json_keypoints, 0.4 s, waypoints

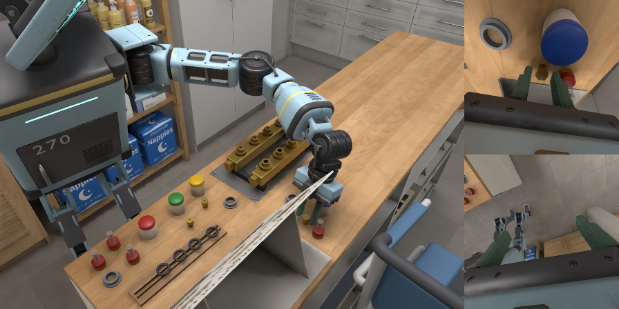R 307 -394 345, 0 0 -100, 0 -100 0, 110. L 604 403 30, 3 -27 -96, 99 12 0, 32. Base. Camera 989 -93 763, -62 43 -65, 59 80 -3
{"right": {"points": [306.8, -394.2, 464.6, 306.8, -329.1, 344.6, 306.7, -459.1, 344.6]}, "left": {"points": [599.6, 435.7, 145.6, 629.3, 406.4, 30.2, 577.7, 400.1, 30.2]}, "base": [0.0, 0.0, 0.000]}

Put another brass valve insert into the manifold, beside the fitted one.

{"left": {"points": [599.7, 435.8, 145.6, 613.4, 404.5, 30.1, 593.6, 402.1, 30.1]}, "base": [-0.1, 0.0, 0.000]}
